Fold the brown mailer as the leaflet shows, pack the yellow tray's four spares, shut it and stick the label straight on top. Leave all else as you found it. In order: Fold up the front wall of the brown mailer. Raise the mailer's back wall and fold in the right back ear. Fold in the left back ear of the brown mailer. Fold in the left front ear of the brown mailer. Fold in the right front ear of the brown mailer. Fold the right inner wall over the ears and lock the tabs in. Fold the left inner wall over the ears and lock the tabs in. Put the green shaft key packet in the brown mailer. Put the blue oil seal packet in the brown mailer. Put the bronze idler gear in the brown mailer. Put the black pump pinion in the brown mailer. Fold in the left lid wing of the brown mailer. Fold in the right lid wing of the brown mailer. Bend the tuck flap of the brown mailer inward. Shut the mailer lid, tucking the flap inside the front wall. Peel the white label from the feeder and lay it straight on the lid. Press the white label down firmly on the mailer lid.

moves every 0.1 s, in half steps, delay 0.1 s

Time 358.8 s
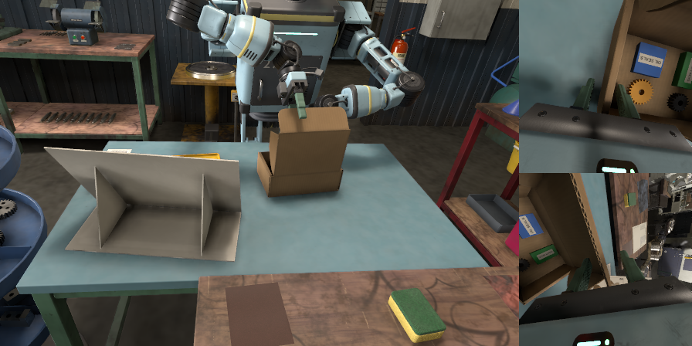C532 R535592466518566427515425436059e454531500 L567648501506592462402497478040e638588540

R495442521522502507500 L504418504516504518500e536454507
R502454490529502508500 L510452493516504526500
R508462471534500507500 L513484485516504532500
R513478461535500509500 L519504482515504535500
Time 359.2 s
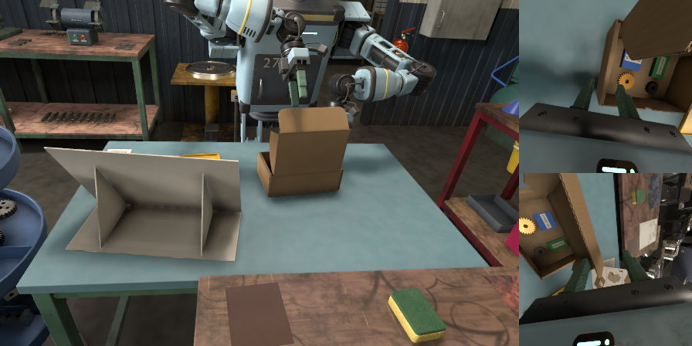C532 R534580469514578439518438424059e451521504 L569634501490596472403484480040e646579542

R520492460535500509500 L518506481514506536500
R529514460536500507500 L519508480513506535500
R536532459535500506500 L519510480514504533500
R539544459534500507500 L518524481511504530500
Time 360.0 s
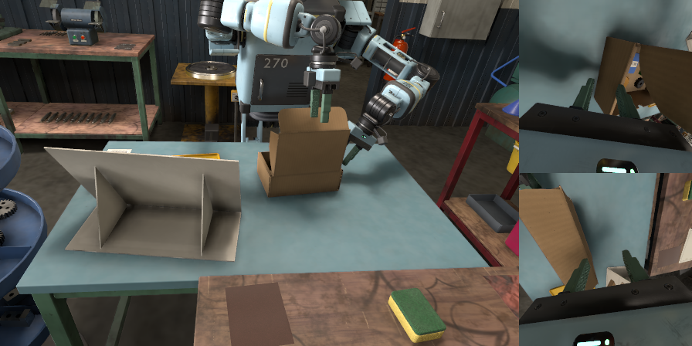C532 R547586454505598480523480405059e474531499 L576640494450586488416449481041e656584556

hold
hold
L500516503
R499502501501500501500
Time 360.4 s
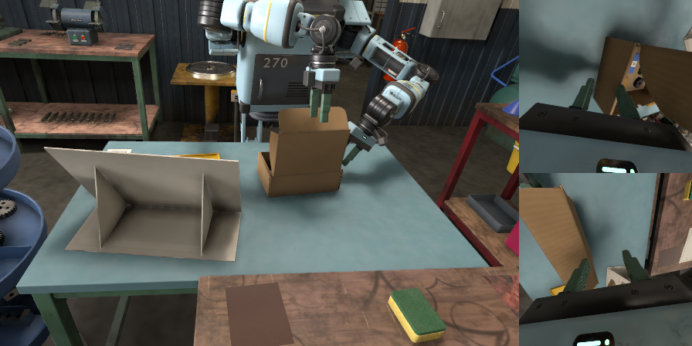C532 R547586455505598480523480405059e474531499 L575641494449585488417448481041e656584557

R495516518513500502500
R491534538522500504500
R486538550517500504500e483510496
R486532556e472500499
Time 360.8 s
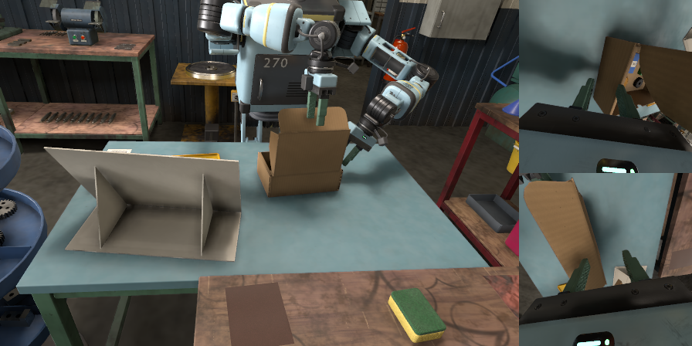C532 R545591460503599490523490403059e474533498 L575641494449585488417447481041e656585557

R486534556e470498500 L501516501502500493500
R488540552
R488544549
R489546548
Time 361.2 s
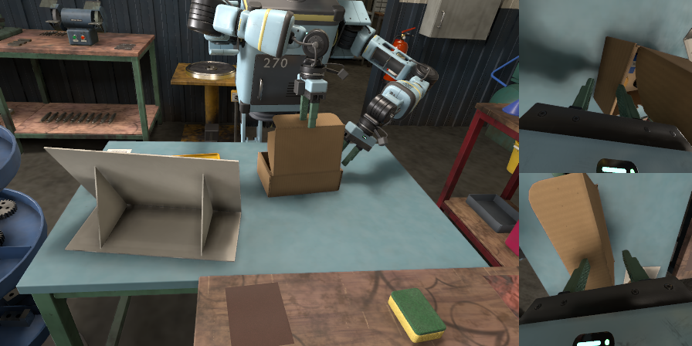C532 R542598472502600491523491403059e467533498 L575641494449585488417448481041e656585556

R489548548
R490550545497500500500
R493548536486500497500e490500501
R494546529473500495500e491494502
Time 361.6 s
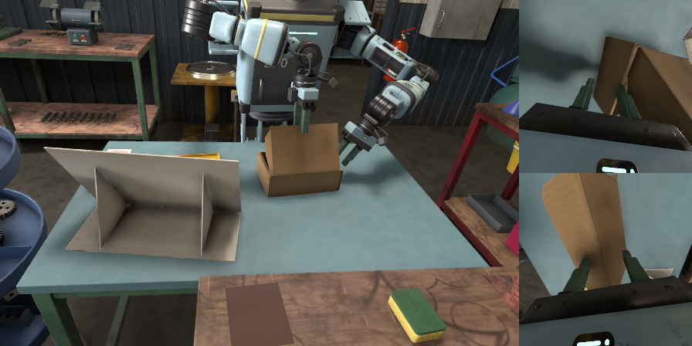C532 R539608483503599489523489403060e463536497 L575641494449585488417448481041e656585556

R495544524466500493500
R498544518462500491500
R498544513461500493500
R501542510459500491500
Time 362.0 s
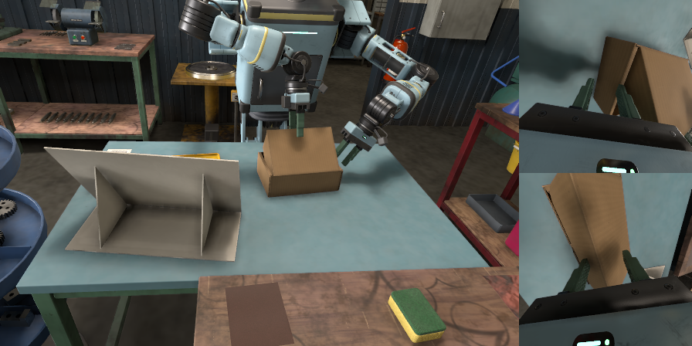C532 R538617489508594466521465409060e462536497 L575641494449585488417448481041e656584556

R501540507461500490500
R503540506461500490500
R501540504459500491500e544544492
R503536503465500491500
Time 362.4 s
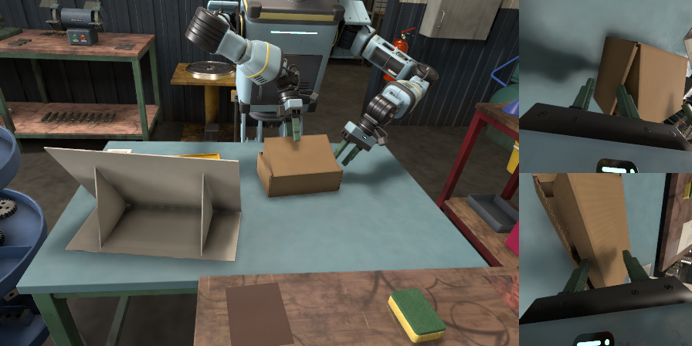C532 R537626492514580441519440422060e467543496 L575641494449585488417448481041e656584556

R503526497489500497500
R502516493514500503500
R502510490525500507500
R502512490529500508500
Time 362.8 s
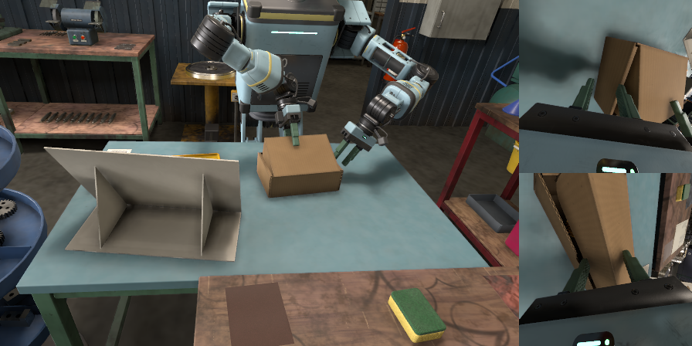C532 R537630493515578439519438424060e471548495 L575641494449585487417448481041e656584557

R502512487531500507500
R502510487531500507500
R502508487531502507500
R502508490531500507500
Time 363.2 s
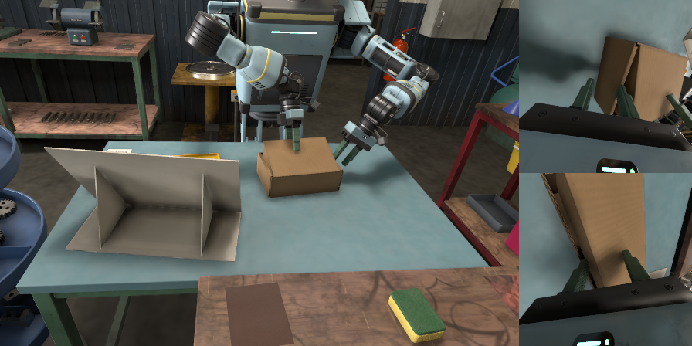C532 R537632493511589456521455413061e467545496 L575641494449585487417448481041e656584557

R500506500534500507500
R498506510536500507500e497498500
R497512511539500507500
R497518508541500509500
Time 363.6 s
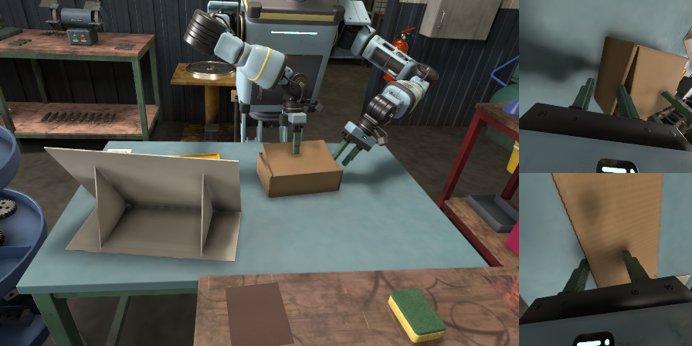C532 R537633494505598478523478405060e466544496 L575641494449585487417448481041e656585556

R497522506541500509500
R500524503536500507500
R500520500521500505500
R500516500508500503500
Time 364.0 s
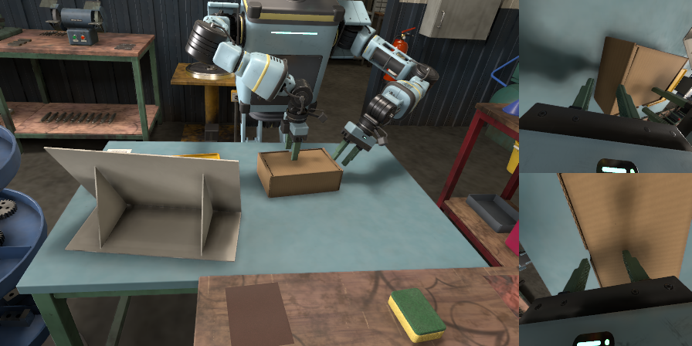C532 R537637495499600508523508403059e466550495 L575641494449585487417448481041e656585557

R500518500
hold
hold
R499476501 L514474506e511476500
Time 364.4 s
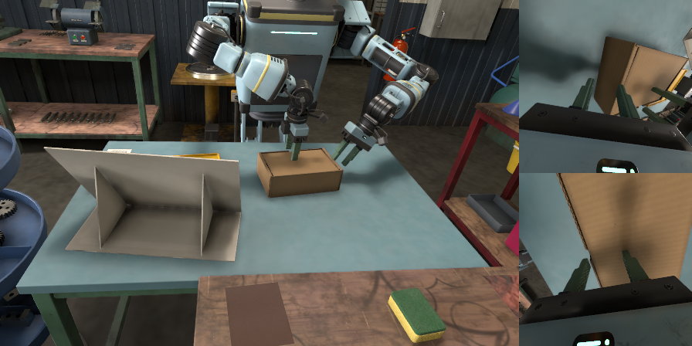C532 R537637495498600508523509403059e467551495 L575641494449585487417448481041e656585556

R493438501504500502473 L525436507502502493539e522458504
R475416499 L518426502496512493500
R449426501 L503452506496522490500
R426448500e424462518 L494472503493530487500
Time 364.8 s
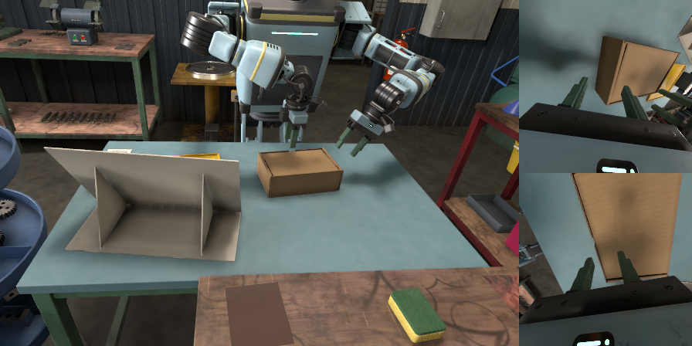C532 R534626495497599510523510403043e463545496 L579631494452587489415450484061e659579557

R412470499e415472523 L493480498492532485500
R408480500500500500500e410484529 L493484498493534487500
R407482502e411492533 L493484498492534488500
R407482502e413492539 L492484500491532487500
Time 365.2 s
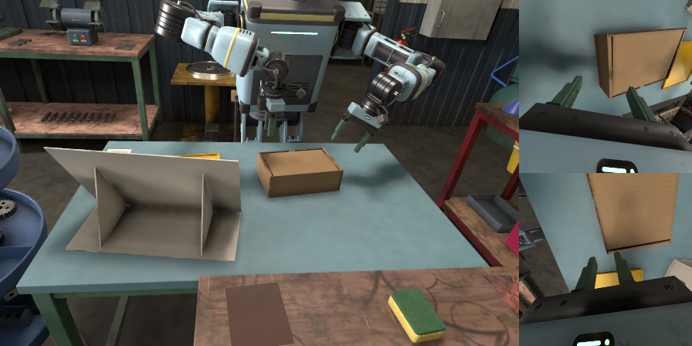C532 R514617495498600510523510403032e444539500 L578625494459591496409460510080e656575552

R407482502e413496544 L490484498492532485500
R407480502e416498550 L489482497492534485500
R412486502e424502550 L489486497493534487500
R446490500 L487484495492534488500
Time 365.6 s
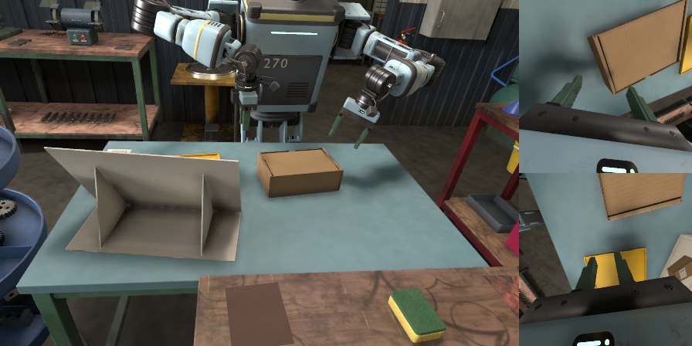C532 R493612494498599510523510403032e425538509 L576621494469595499411471536080e653572546

R482498501 L489486497492532488500
L490484495491532487500
L487484495492534485500
L487484495493534487500
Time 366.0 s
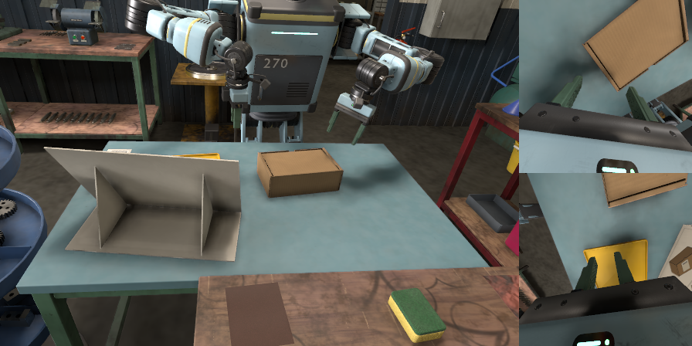C532 R489611494498599510524510403032e419538514 L574618493477597500419481556080e648568541

L487484495492532488500
L489482497491532487500
L489482497491534487500e477474481
L487482495493534487500
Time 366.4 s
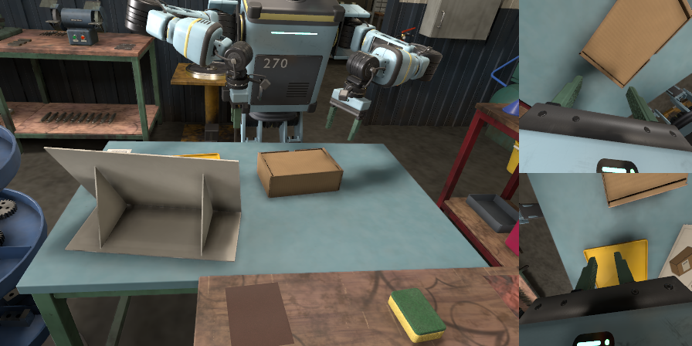C532 R489612494498599510523510403032e419538514 L571613492488599498437494577080e643565536

L486484494493532487500
L488484492491532487500
L488482492491534487500
L487482495492534488500
